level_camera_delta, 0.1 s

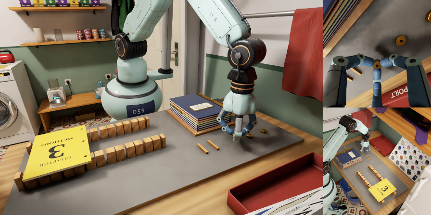R 217 328 507, 0 100 1, 68 0 -74, 14, tips 0 -15 132, 12 9 132, -13 8 132. Base. Camera 363, -2 40 92, 100 4 0

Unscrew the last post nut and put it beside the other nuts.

R500517500499499500486t500507496i488493492m510496493 B500500500
